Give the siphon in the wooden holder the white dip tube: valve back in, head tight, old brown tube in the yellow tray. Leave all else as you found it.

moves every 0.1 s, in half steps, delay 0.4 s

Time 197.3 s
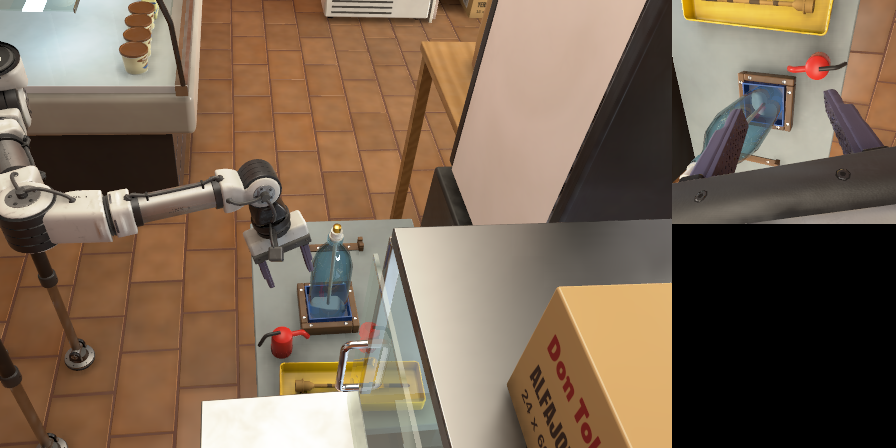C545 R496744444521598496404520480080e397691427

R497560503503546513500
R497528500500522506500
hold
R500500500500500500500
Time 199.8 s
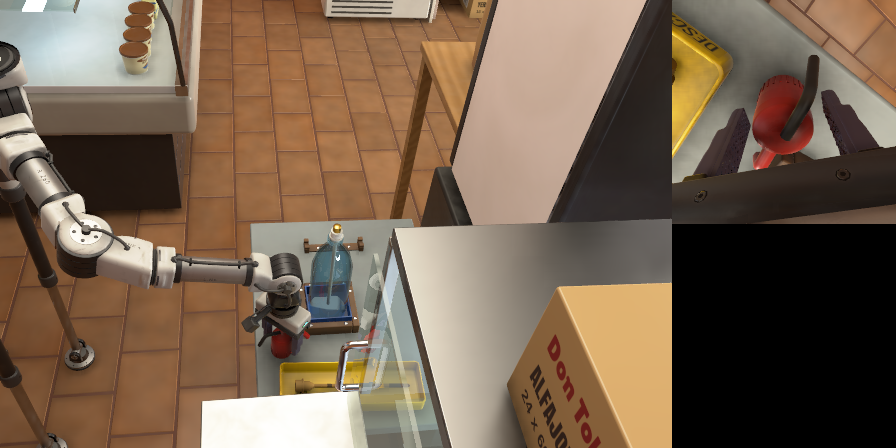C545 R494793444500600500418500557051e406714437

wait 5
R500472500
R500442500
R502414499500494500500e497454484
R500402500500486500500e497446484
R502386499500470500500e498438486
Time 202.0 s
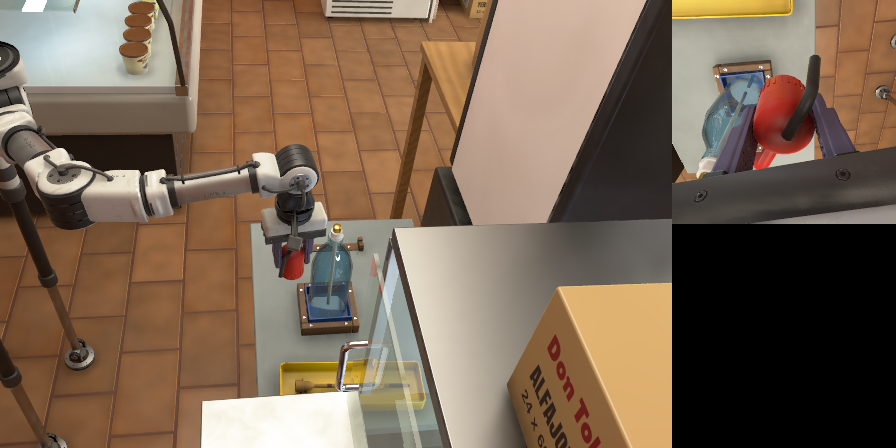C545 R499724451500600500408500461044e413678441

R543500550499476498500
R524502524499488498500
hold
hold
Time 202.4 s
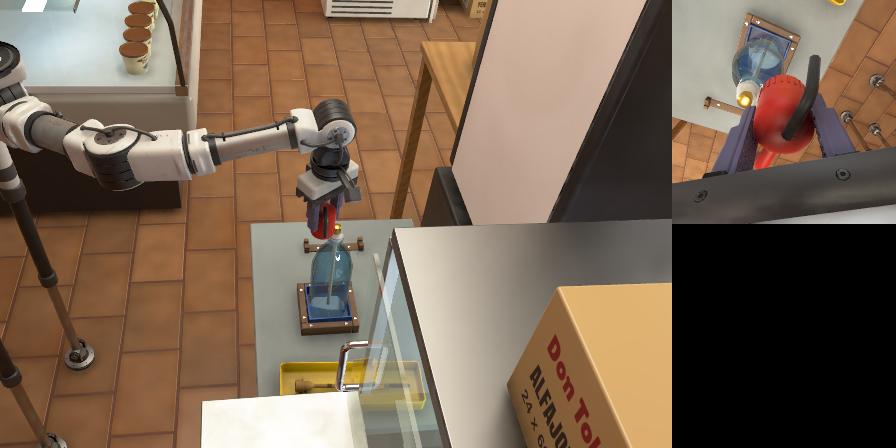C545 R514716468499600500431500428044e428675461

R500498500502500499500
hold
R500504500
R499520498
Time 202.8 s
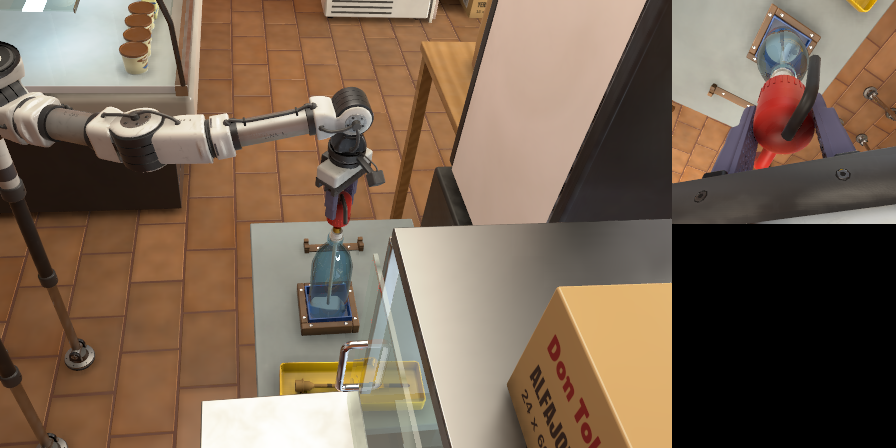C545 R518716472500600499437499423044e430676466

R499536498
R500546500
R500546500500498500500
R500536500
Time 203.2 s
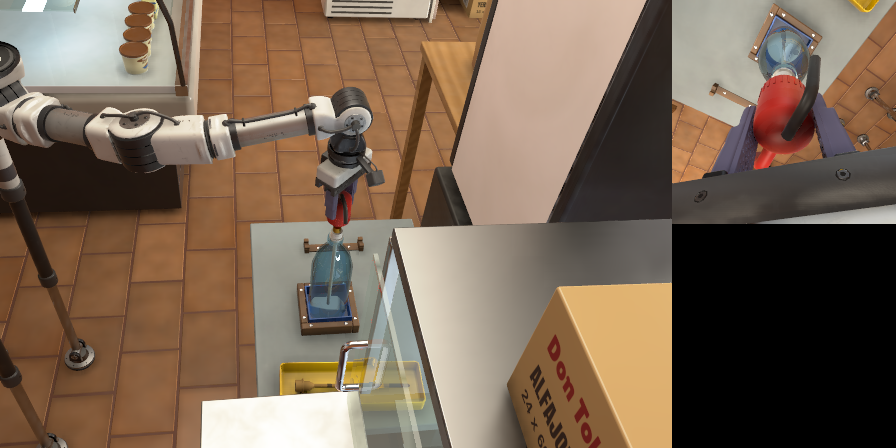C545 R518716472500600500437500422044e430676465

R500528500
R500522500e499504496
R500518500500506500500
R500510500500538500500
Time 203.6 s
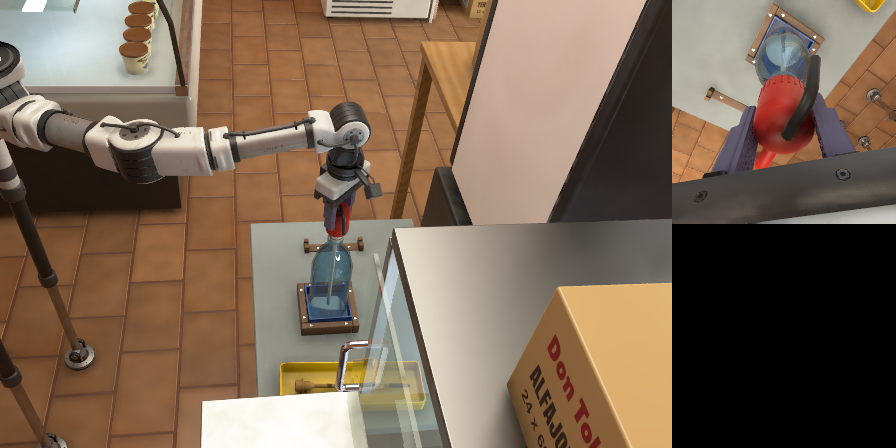C545 R518726472500600500437500422044e430681462

R500504500500576500500
R500504500501602502500e498500501
R499504498500614500500
R499502498500618500500
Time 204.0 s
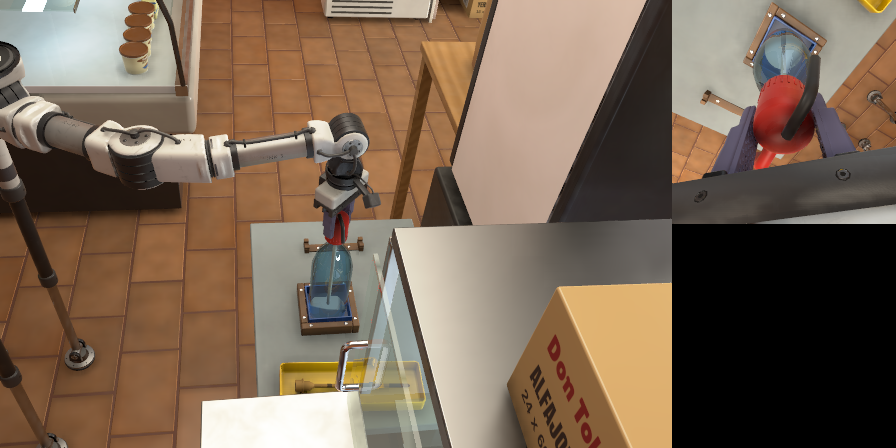C545 R518730472500600500436500423045e430682462

R500502497500618500500e500498500
R502502499500618500500
R499502498500618500500
R499502498500620500500e497496497
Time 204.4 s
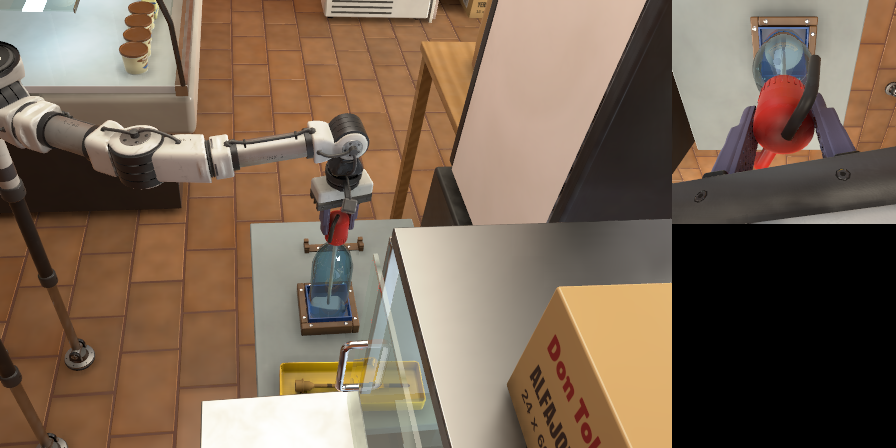C545 R518730473500600500403500476044e430682462

R499502498500618500500
R500502500500618500500
R500502500500618500500
R500502500498618501500e501496504
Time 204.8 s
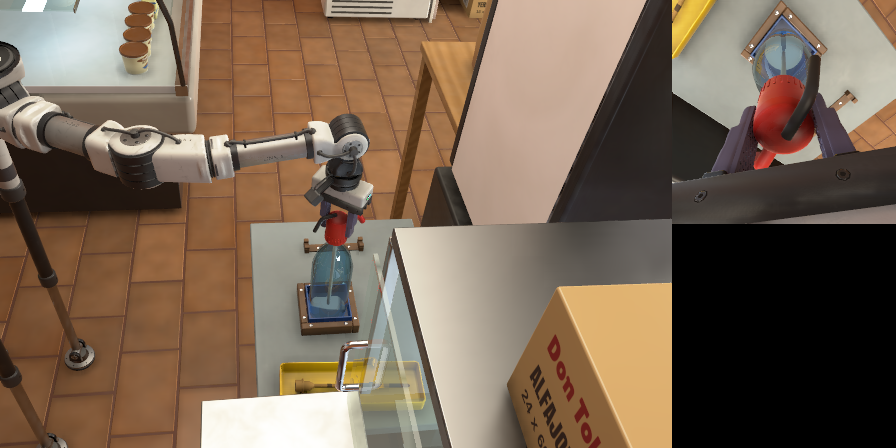C545 R519730472500600500417500556044e430682462

R500502500498618501500
R500502500500618500500
R500502500498618501500e500496503
R500502500498620501500
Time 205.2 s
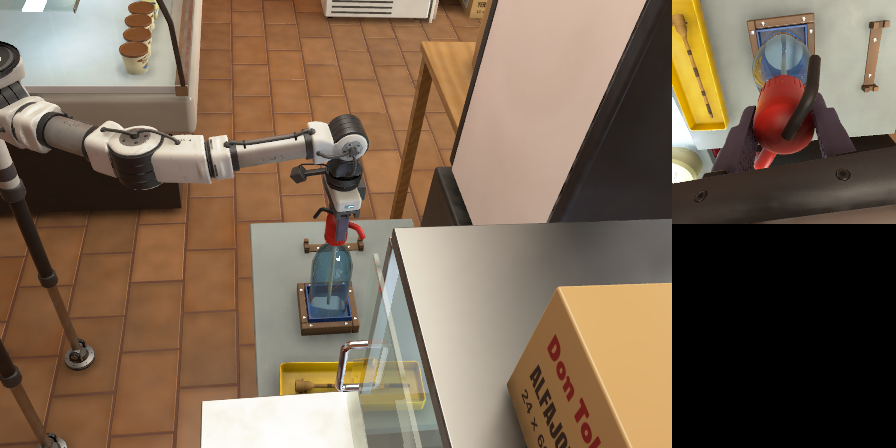C545 R518730472500600500497500600044e430682462

R500502500498620501500
R500502500498618501500e500498503
R500502500498618501500
R500502500498618501500
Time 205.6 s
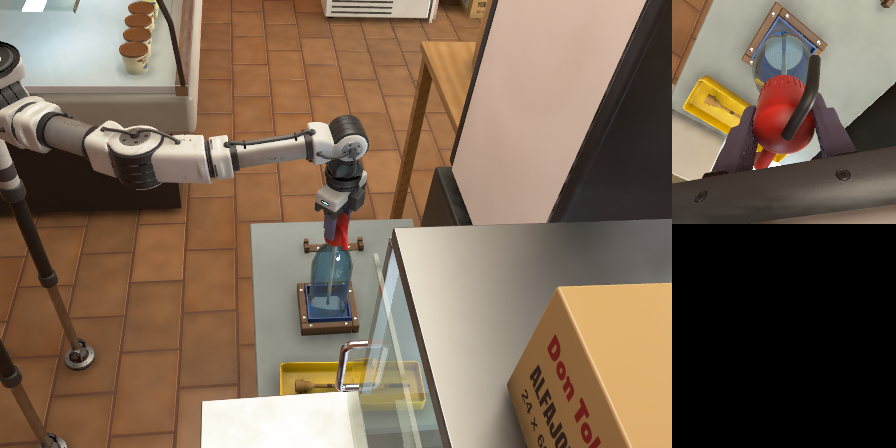C545 R519730472500600500572500569044e430681462

R498502501498616501500e498496501
R498502501498604501500
R500502500498586501519
R500502500498552501500
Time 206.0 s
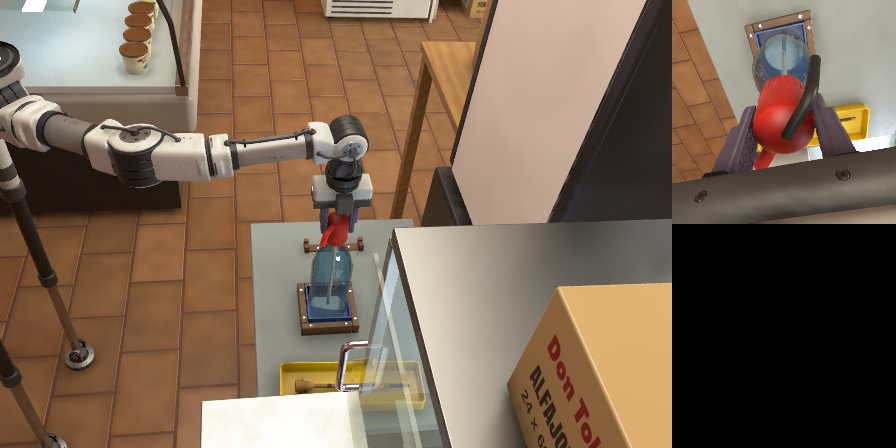C545 R519730472500600500600500503044e429681462

hold
R500500500500504500500
hold
hold
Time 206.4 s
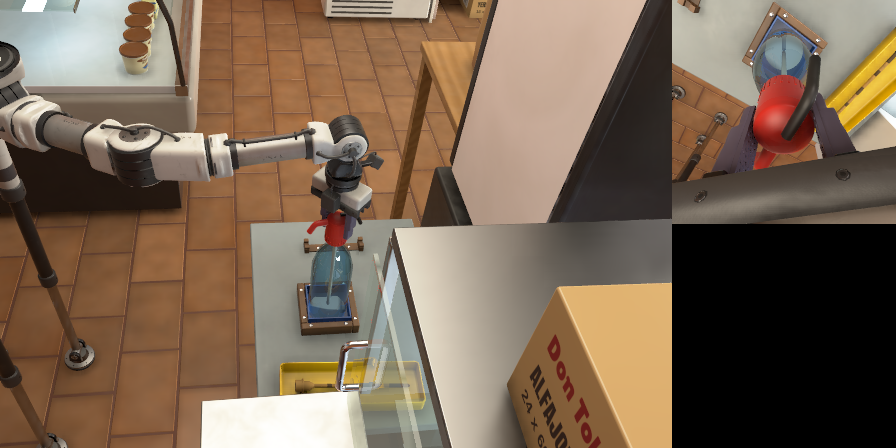C545 R519730472500600500576500435044e429681462

hold
R500472500500492500500
R500444500501482502500
R500426500500458500500
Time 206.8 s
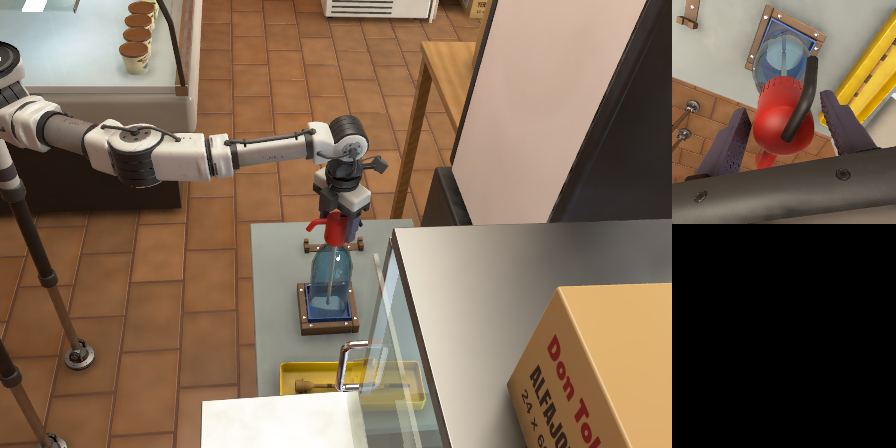C545 R519731472500600500570500428063e429681462

R498432501500432500500e503464519
R500458500500406500500e502474514
R499484498500388500500e502490506
R500500500500378500500e503500500
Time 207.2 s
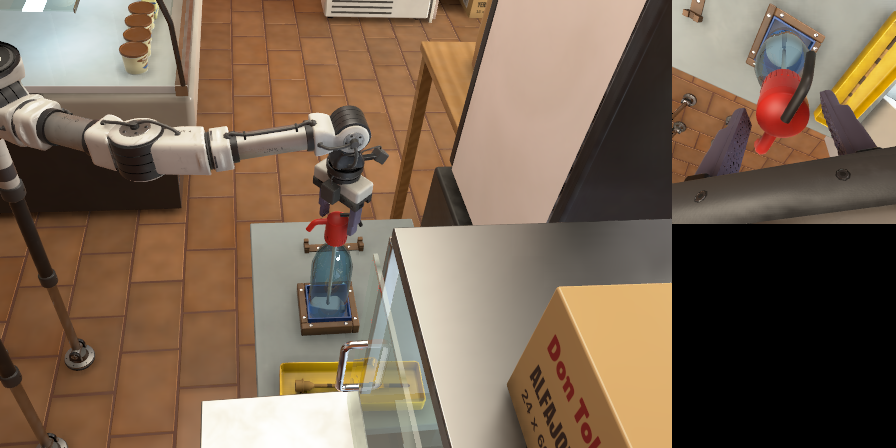C545 R518721472500600500579500439063e430677464

R500500500500376500500
R500500500500376500500
R500502500500376500500
R500500500500376500500e503500500
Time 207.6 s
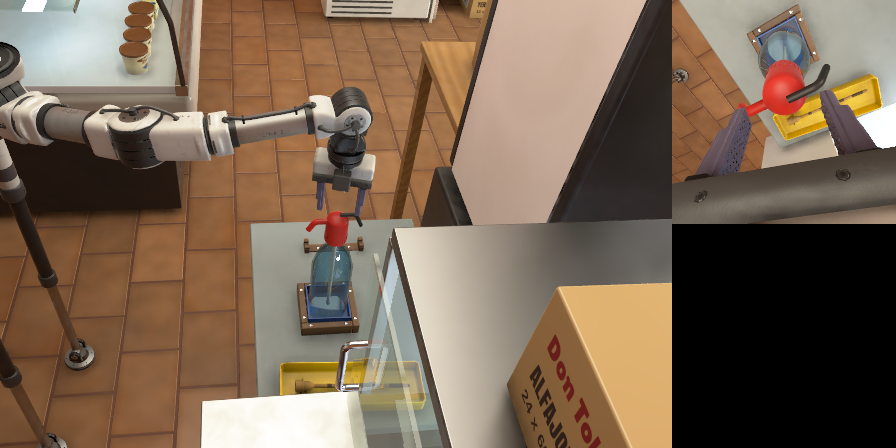C545 R518716472500600500600500498063e430674466

R500500500500378500500
R500500500500378500500
R500502500500376500500e503500500
R500500500500376500500
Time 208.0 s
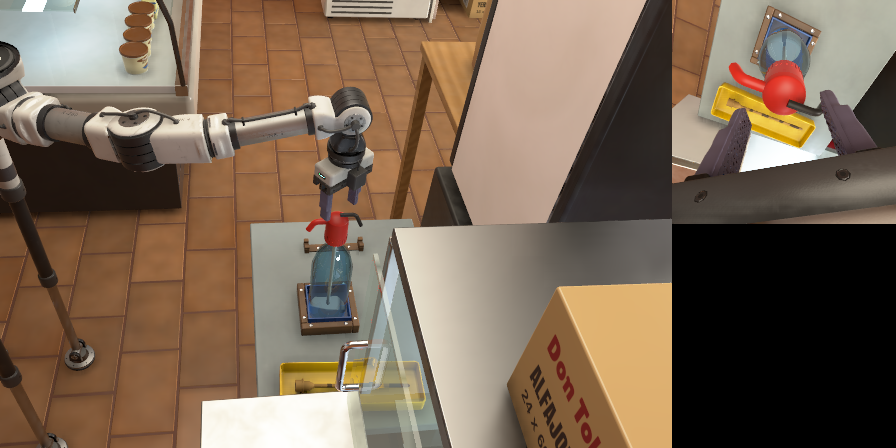C545 R518716472500600500556500583063e430675465

R500498500500376500500
R499500498500376500500e503500500
R500500500500376500500
R500500500500378500500
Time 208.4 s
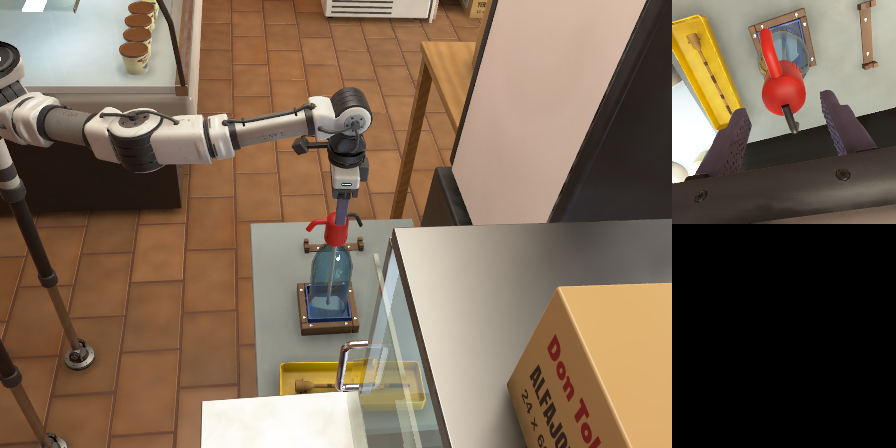C545 R518716472500600500484500599063e430675465

R500500500500378500500e504502502
R500500500500376500500
R500500500500376500500
R500502500500376500500e501498502
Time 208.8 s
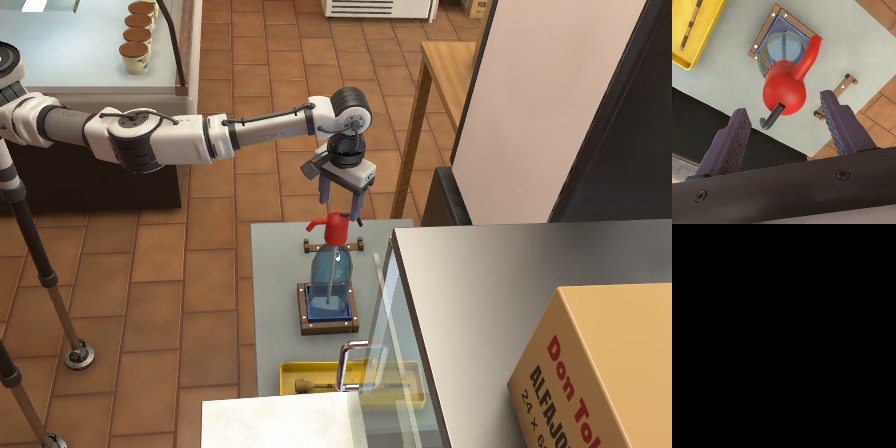C545 R518716472500600500409500541063e430676465

R501506502500378500500
R500532500500386500500
R500560500500398500500
R500572497500422500500e497530481
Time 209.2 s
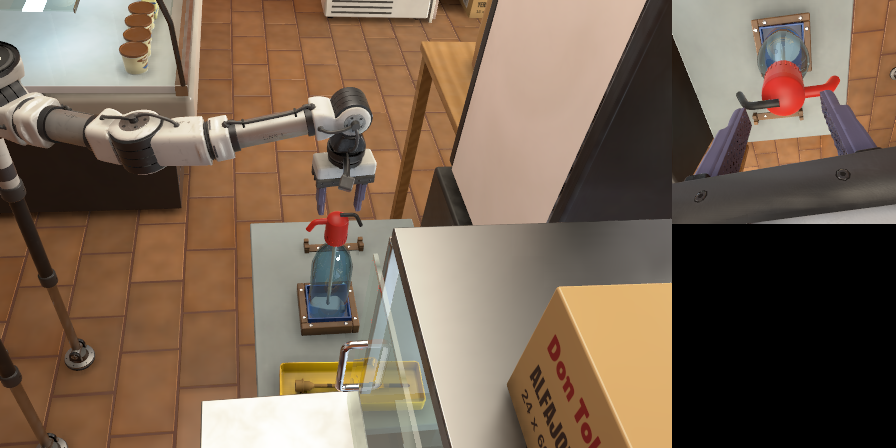C545 R518716472500600500410500456063e430676465

R500560500500448500460e495526485
R498536501500474500460e499516493
R498514501502490499460
hold
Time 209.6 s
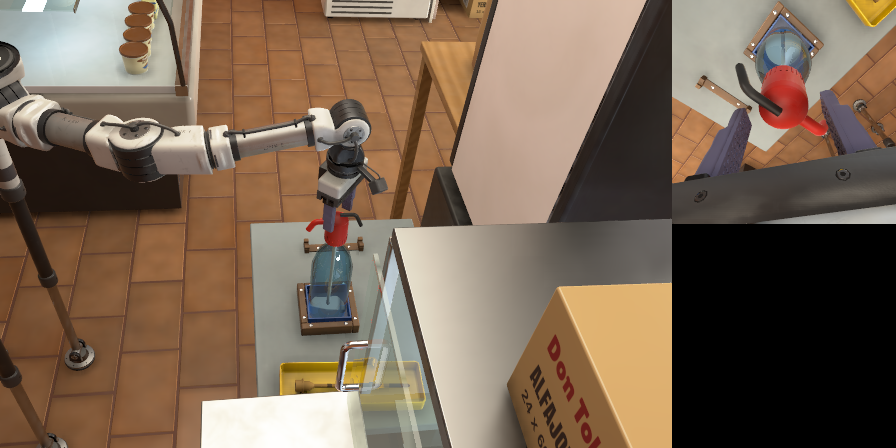C545 R518724472500600500456500410063e430680464

R500498500500500500460
R501500502500502500490
R500500500500508500490
R500500500500540500490
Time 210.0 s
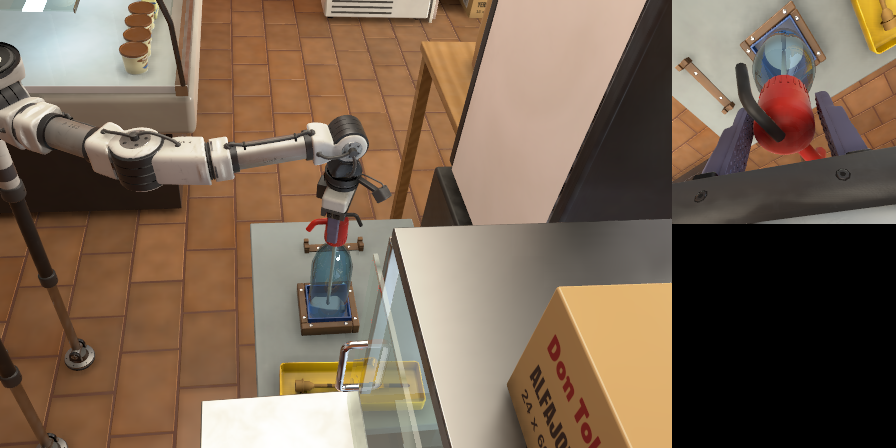C545 R518731472500600500472500404045e429683461

R500500500500578500500
R500500500500606500500e504496502
R500500500500618500500
R500500500500622500500
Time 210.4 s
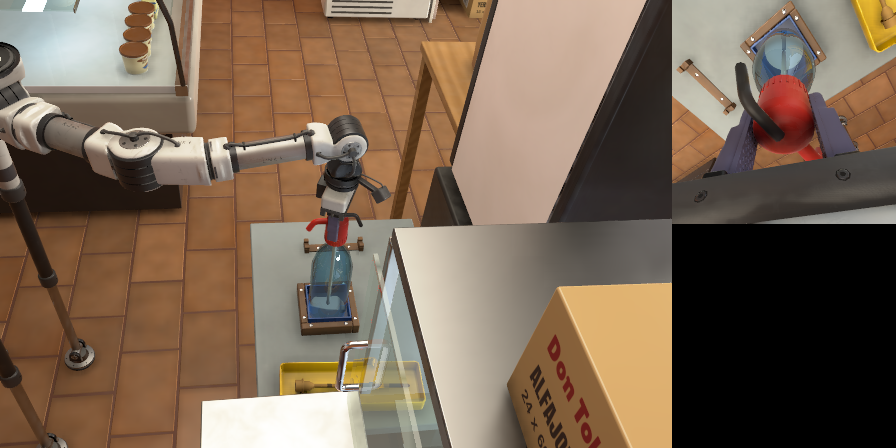C545 R518731472500600500468500405045e429683461

R500500500500624500500e500500500
R500500500500624500500
R500500500500624500500e501496502
R500500500500624500500
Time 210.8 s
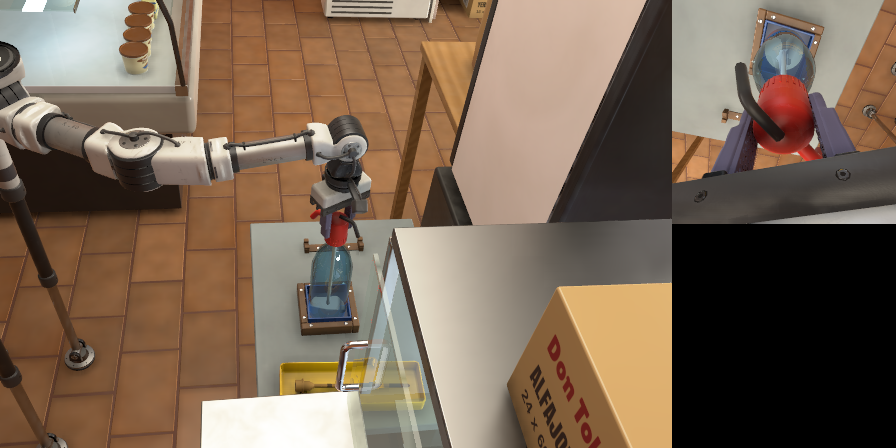C545 R518731472500600500407500463045e429683461

R499500498500624500500
R499500498500624500500e503494500
R499500498500624500500
R500500500500624500500
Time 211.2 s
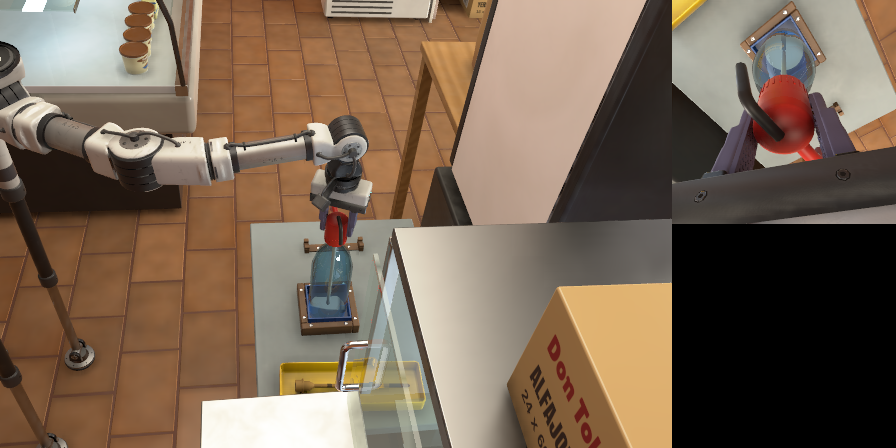C545 R518731472501600500412500547045e429683462

R500500500498624501500
R500500500498624501500e502496506
R497500500500624500500
R499500498500624500500
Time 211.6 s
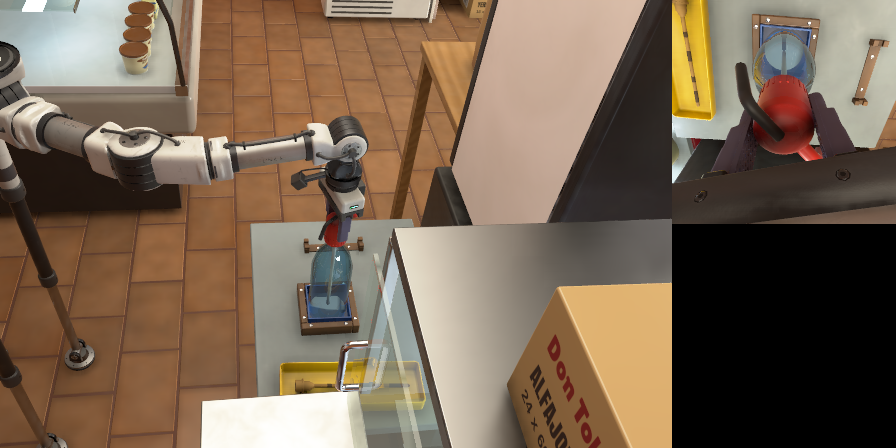C545 R518731472501600500480500598045e429683461

R500500500498624501500e502496506
R500500500498624501500
R498500501500622500500
R498500501500610500500e503498500
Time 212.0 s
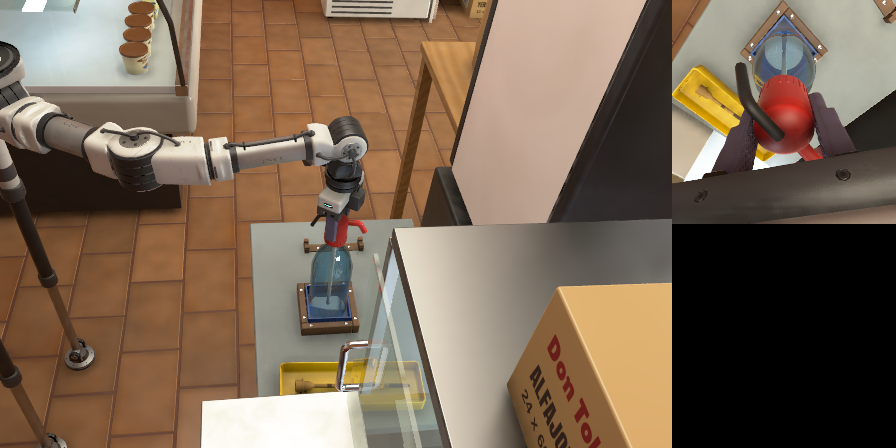C545 R518731472501600500563500578045e429683461

R500500500498592501519
R500500500498554501500
R500500500500522500500
hold
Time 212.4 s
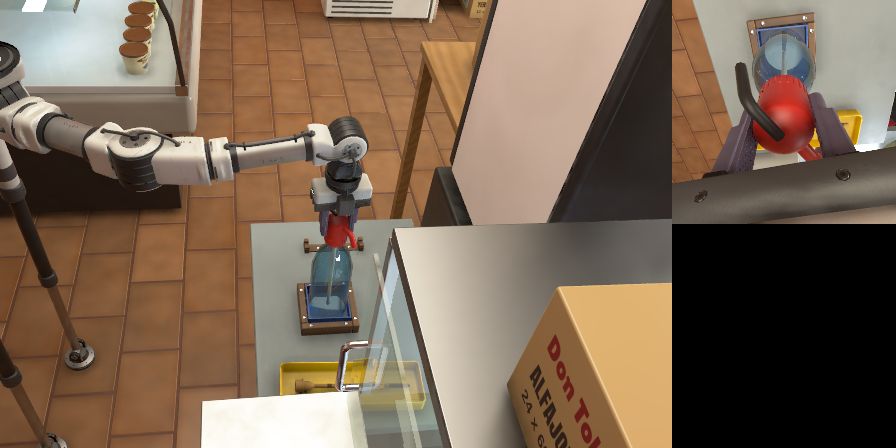C545 R518731472500600500600500505045e429683461

hold
hold
hold
hold
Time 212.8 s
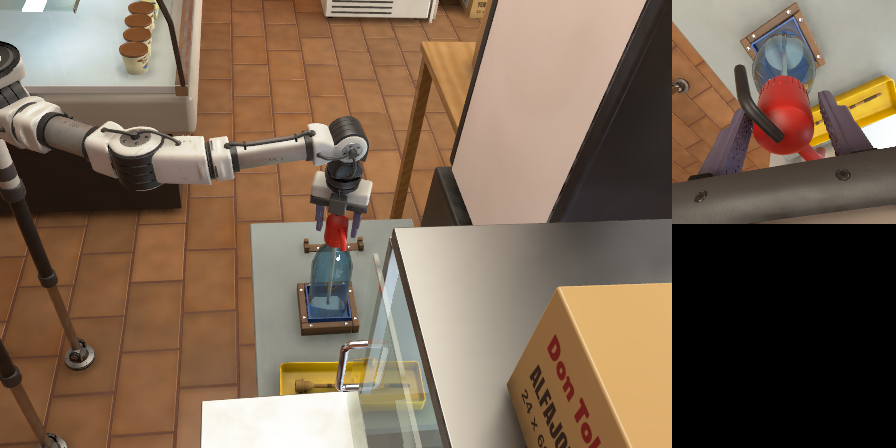C545 R518731472500600500598500480064e430683462

R500484500500462500500
R500466500500422500500e504482507
R500454500500396500500e504476510
R499452498500386500500e504474510
R500454500501382502500e503476516
R500456500500382500500e503478513
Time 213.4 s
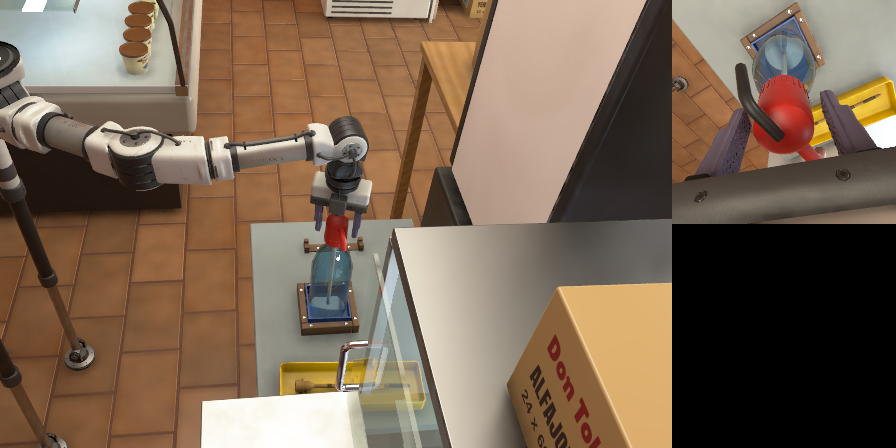C545 R518729472500600500600500497064e430681462

R498470501500382500500e504490507
R500484500500382500500e501494504
R502496499500382500500e503498503
R500500500500380500500
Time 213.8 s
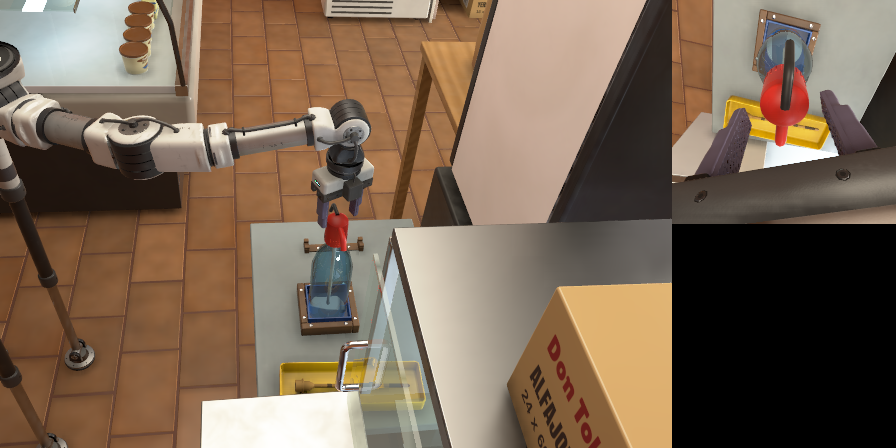C545 R518720472500600500572500570064e430676465

R500502500500380500500
R500502500500382500500e499500498
R500504500500382500500
R500508500500382500500
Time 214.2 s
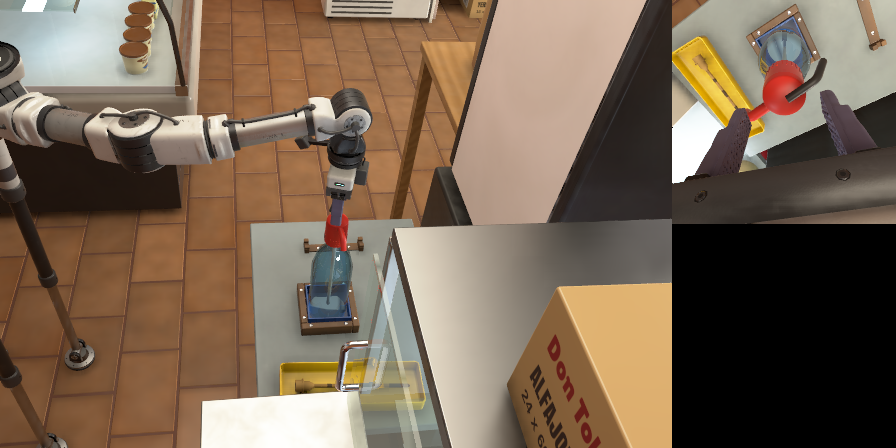C545 R518717472500600500496500600064e430676465

R500524500500382500500
R500540500500382500500e499516490
R500548500500382500500e497518487
R500546500500384500500e495520488
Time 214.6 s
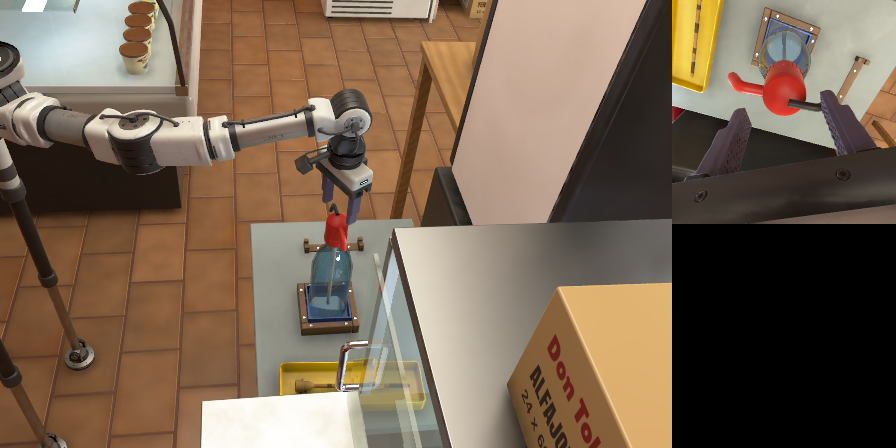C545 R518717472501600500430500571064e430676465

R498544501500394500500e499526490
R500538500500412500460e499522493
R500522500500448500460e499512496
R500506500500480500460e500502500
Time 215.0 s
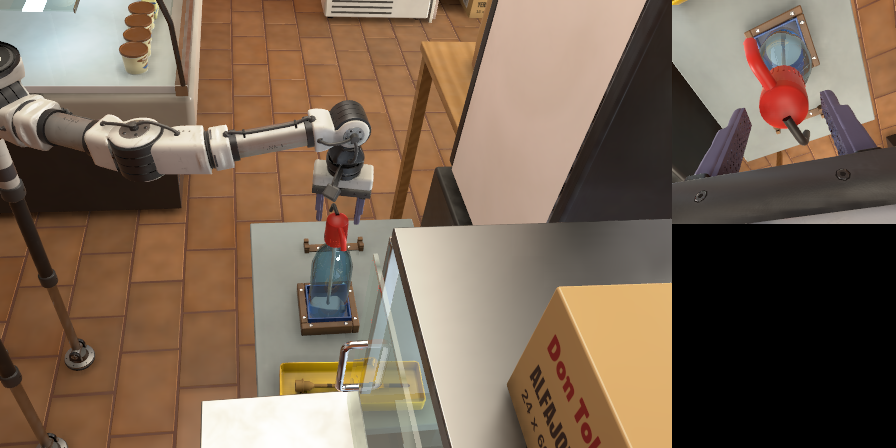C545 R518725472500600500401500486064e430681462

R500500500
R500498500500500500460
R500500500500500500490
R500500500500508500490
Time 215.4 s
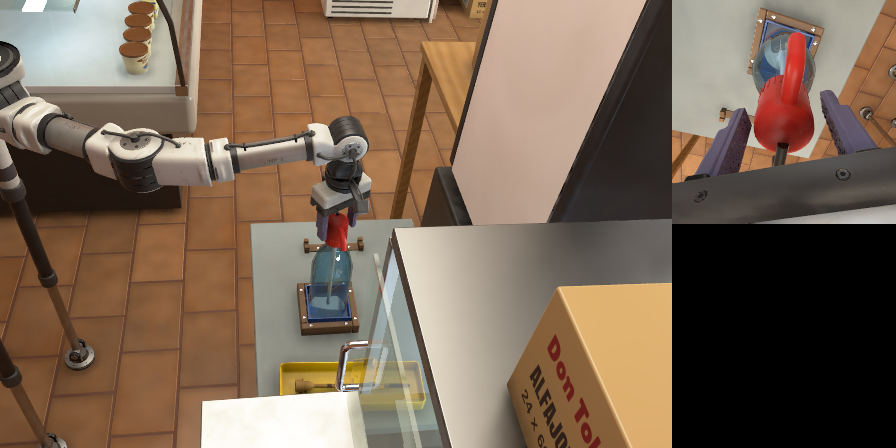C545 R518731472500600500421500439060e430684462

R500500500500540500490
R500500500500578500500
R500500500500606500500e500496500
R500500500500618500500
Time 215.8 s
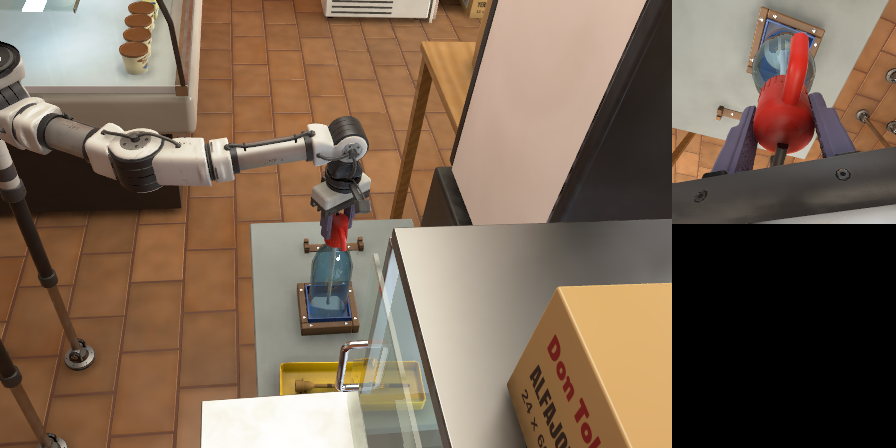C545 R518731472500600500421500438045e430684462

R500500500500624500500
R500500500500626500500e499498498
R499500498500624500500
R499500498500624500500
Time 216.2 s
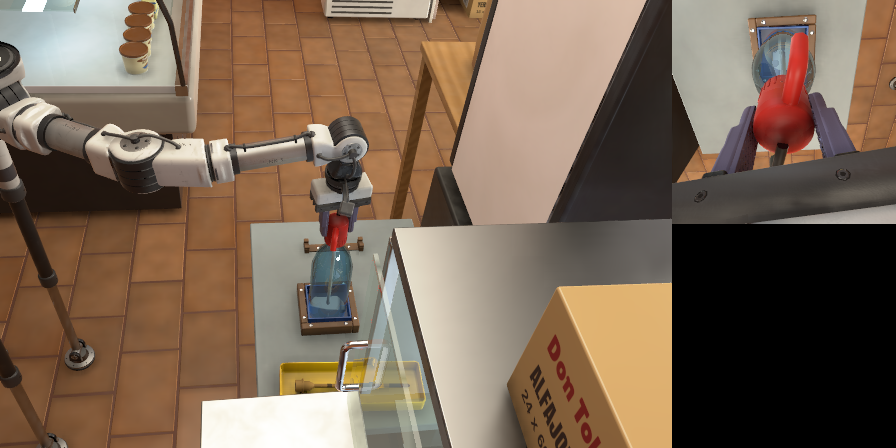C545 R518731472500600500400500491045e430684462

R500500500498624501500e500498503
R500502500498626501500
R499500498498624501500
R499500498498624501500e500498503
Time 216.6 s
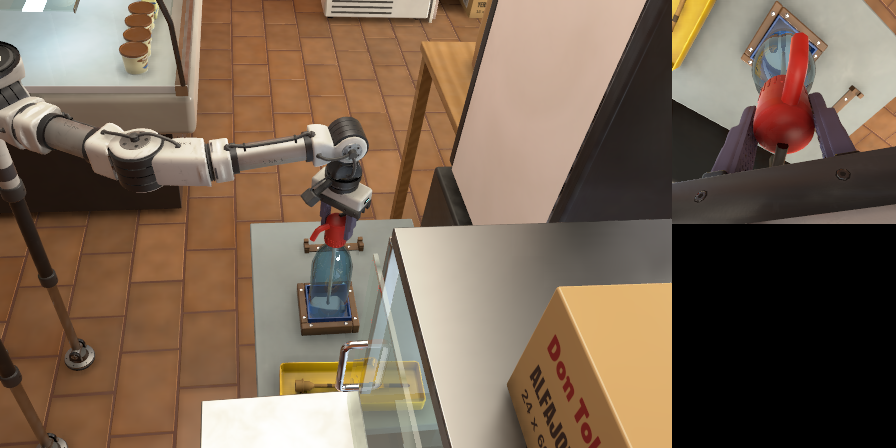C545 R518731472500600500422500563045e429683461

R499502498498624501500
R497500500498626501500
R498502501498626501500e504496505
R498502501498624501500
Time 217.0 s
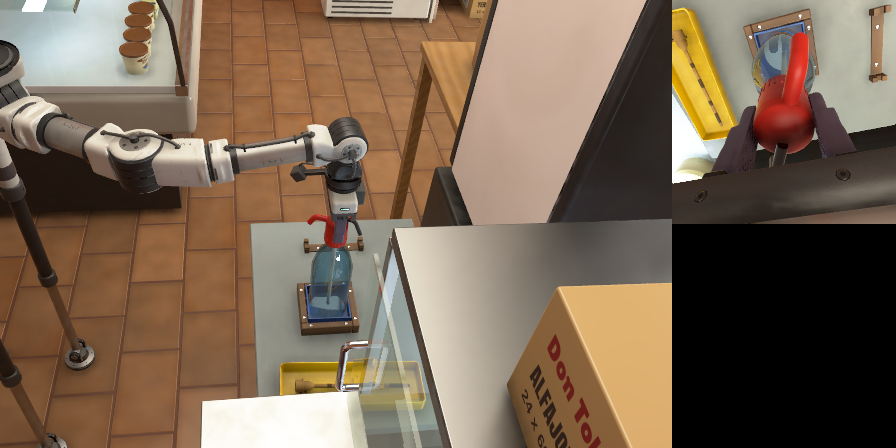C545 R518732472501600500499500600045e429684461

R498502501498624501500
R498502501500624503500e502498506
R497502500500624503500
R498502501500622503500
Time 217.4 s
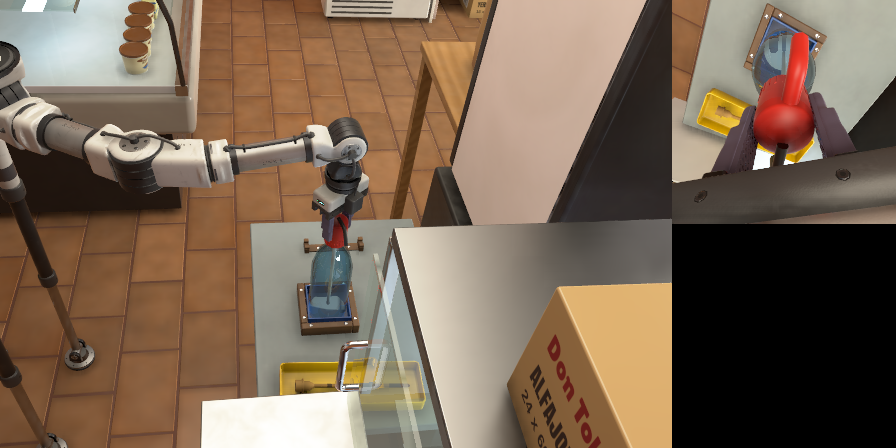C545 R518732472501600500577499564045e429684461

R498502501500610503500e502498506
R498500501501592502519
R498500501501556502500
hold
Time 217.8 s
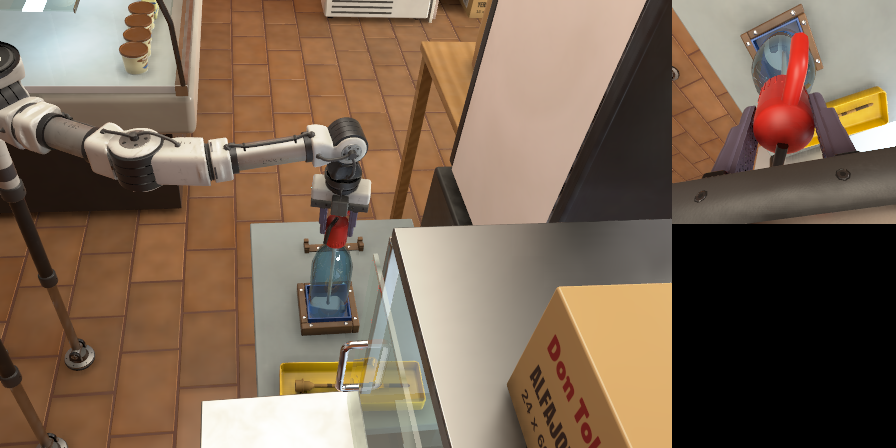C545 R518732472501600500596499471045e429683461

R500500500501504502500
hold
hold
hold
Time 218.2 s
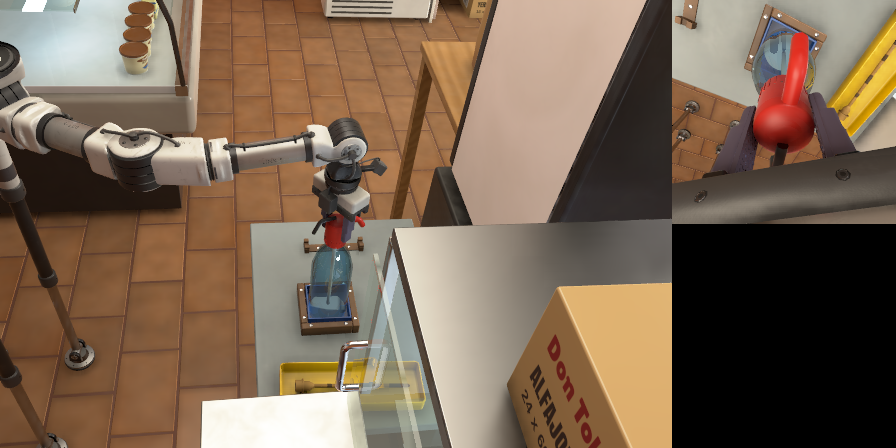C545 R518732472500600500568500427045e429683461

hold
R500472500500480500500
R500444500500456500500
R500426500500428500500
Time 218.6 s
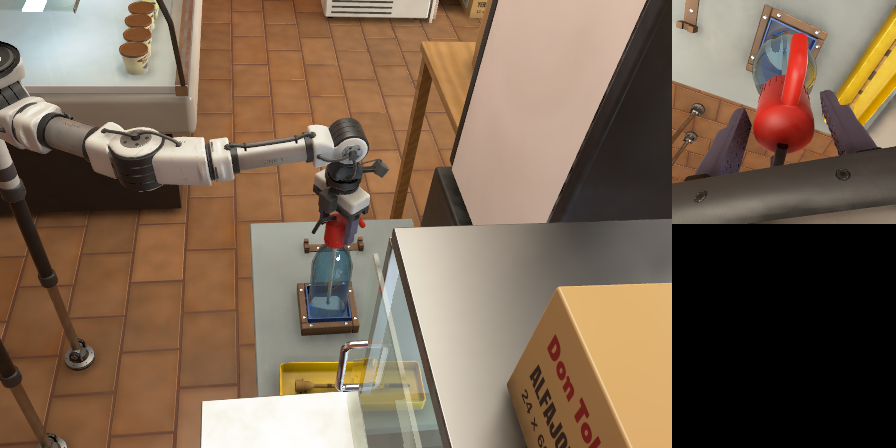C545 R518732472500600500567500425064e430683462

R500434500500406500500e503464519
R500458500500390500500e503474513
R500484500500382500500e497490503
R499500498500378500500
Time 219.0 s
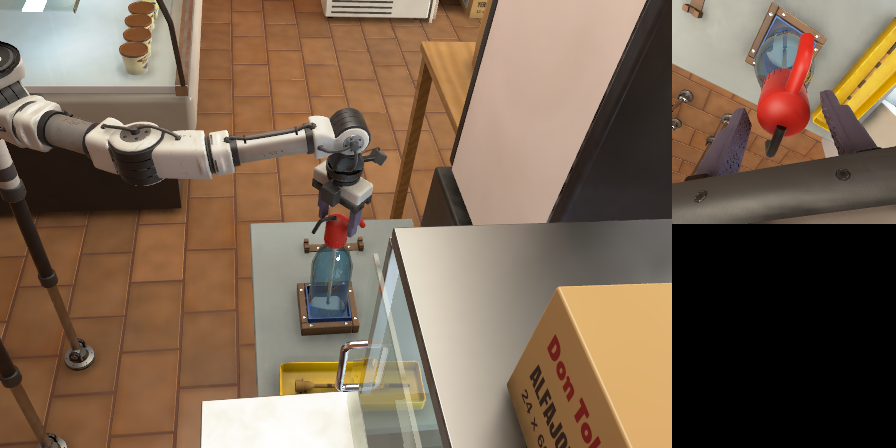C545 R518725472500600500580500440064e430681463

R500502500500376500500
R500500500500376500500
R500500500500376500500e503500500
R500500500501376502500
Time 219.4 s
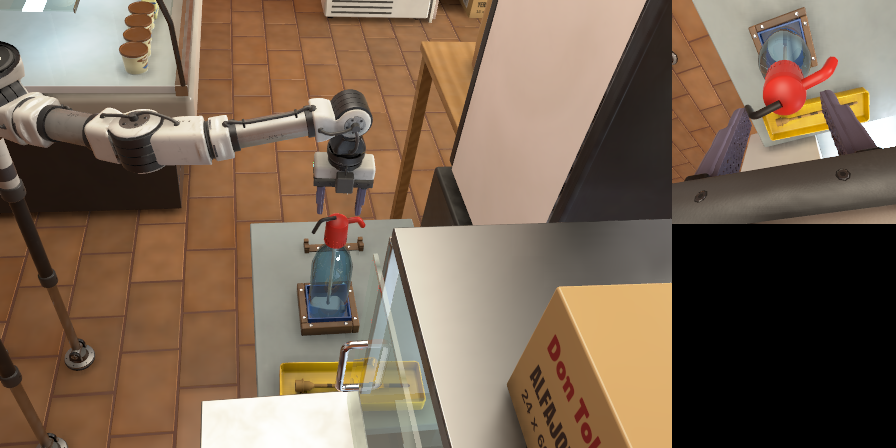C545 R518717472500600500597500525064e430676465

R500500500501376502500e500496503
R500500500500376500500
R502500499500376500500
R500500500500376500500
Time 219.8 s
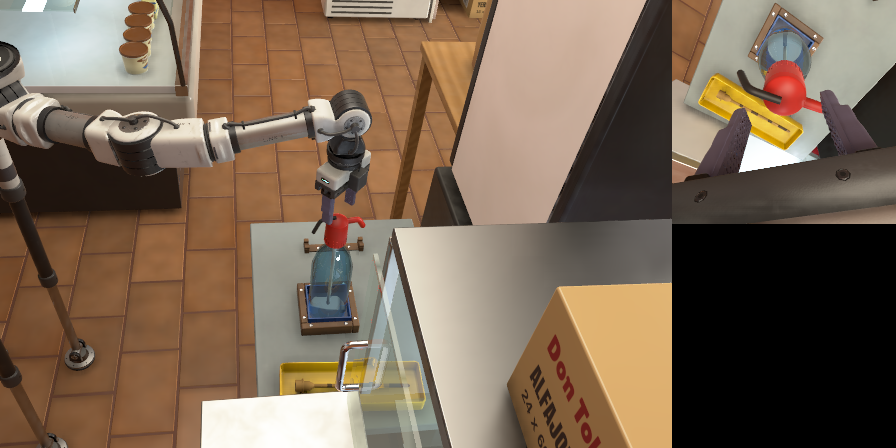C545 R518717472500600500542500591064e430677465

R500502500500378500500e497500497
R500500500500378500500
R500498500500376500500
R498500501501376502500e497498500
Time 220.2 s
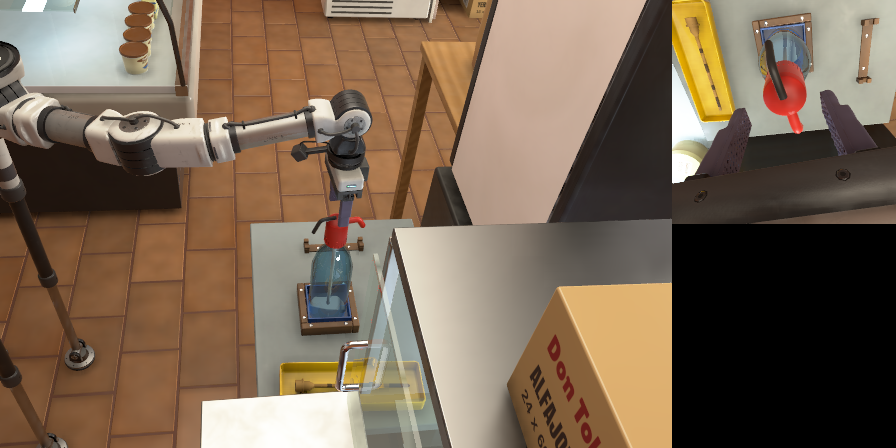C545 R518717472500600500468500595064e430677465

R500502500500376500500
R502500499500376500500
R500500500500376500500
R500500500501378502500e500498503
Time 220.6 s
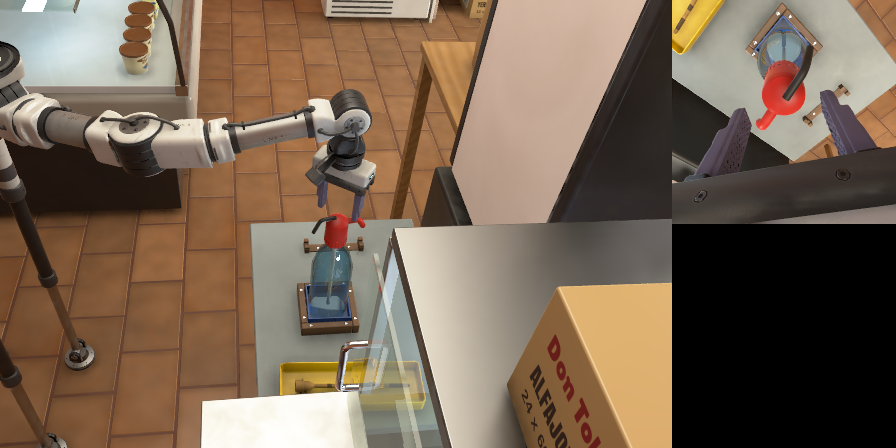C545 R518717472500600500403500525064e430677465

R500506500500380500500
R500530500500394500500
R500562500500414500500
R500572500500444500500e494534481
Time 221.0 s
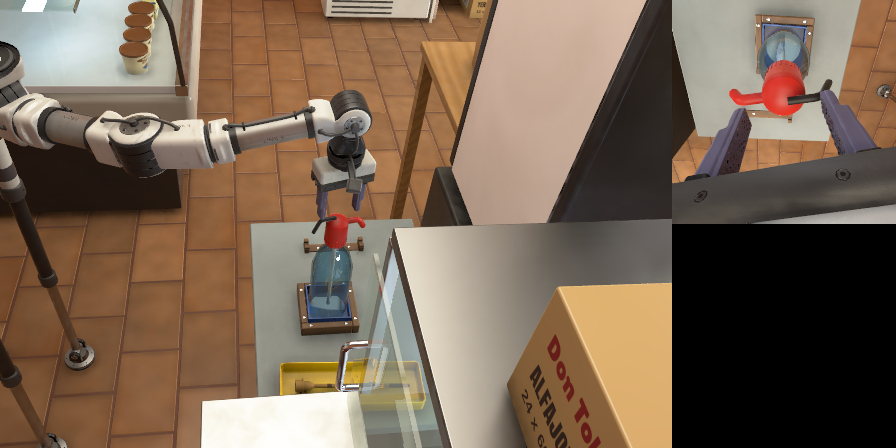C545 R518718472500600500413500451064e430678465

R500562500502468499460e497526484
R498534501502486499460
R500514500500496500460
R500500500
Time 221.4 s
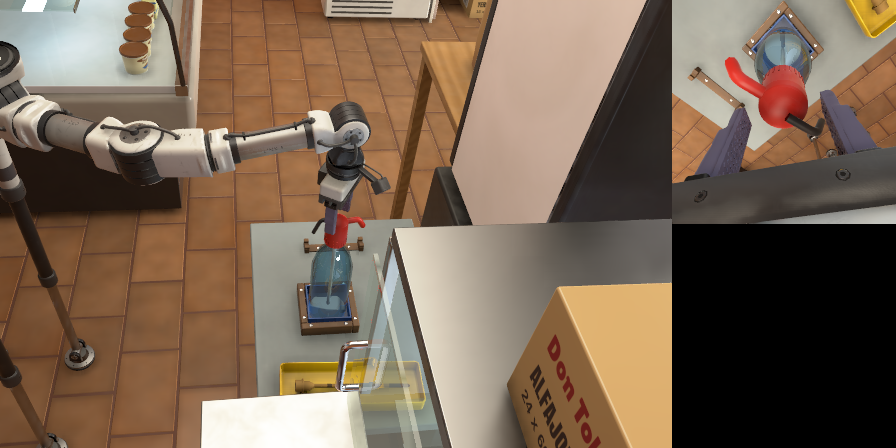C545 R518728472500600500467500406064e430683462

R500500500500500500460
R500498500501500502490
R500498500500506500490
R500500500500540500490
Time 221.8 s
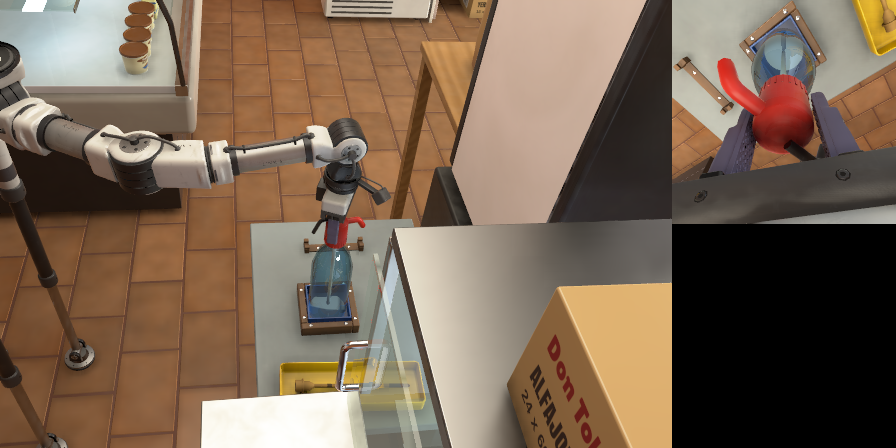C545 R518732472500600500473500404045e429684461

R500500500500578500500
R500500500500604500500e504498502
R500500500500616500500
R500500500500620500500
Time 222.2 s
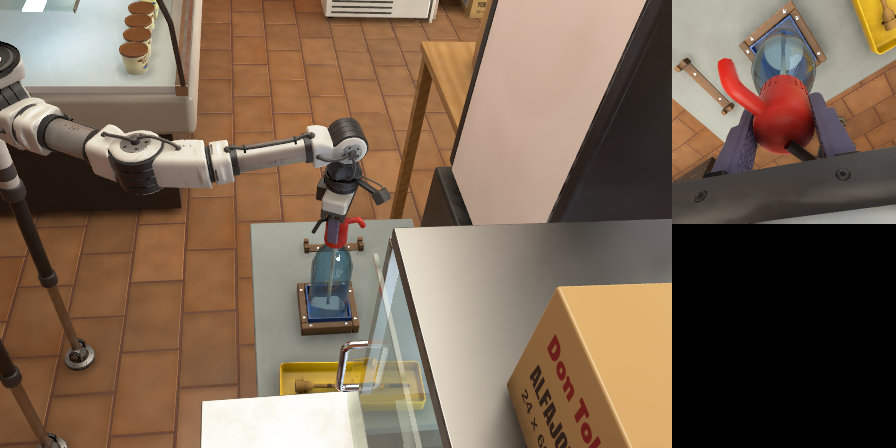C545 R518732472500600500469500405045e429684461

R500500500500622500500e500496500
R499500498500622500500
R499500498500624500500
R499500498500622500500e500500497
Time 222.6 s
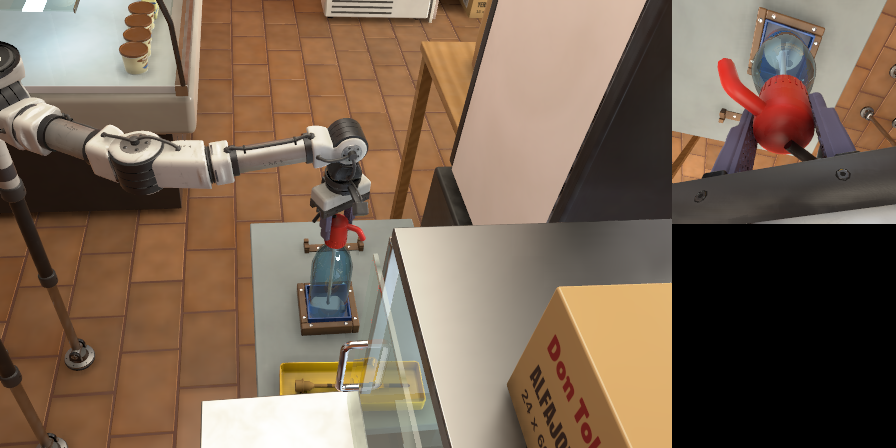C545 R518732472500600500413500451045e430685461

R500500500498622501500
R499500498498622501500
R499500498498624501500e500498503
R499500498498622501500
